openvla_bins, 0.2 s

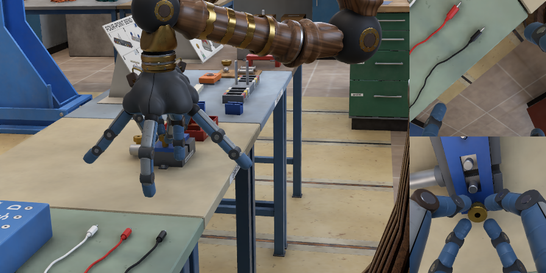R -98 -8 1670, 3 96 29, 36 26 -90, 33, tips 0 -26 179, 27 0 178, 0 27 179, -27 0 179. L -71 57 1220, 4 96 29, 24 -29 93, 162, tips 0 91 179, 144 0 160, 0 -91 179, -146 0 158. Base. Camera 1352, -4 -96 -29

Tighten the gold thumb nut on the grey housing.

128 128 128 125 53 105 43 128 128 128 128 128 128 128 128 128 128 128 128 128 128 128 128 128 128 211 128 128 128 128 128 128 128 128 128 128 128 128 128 128 128
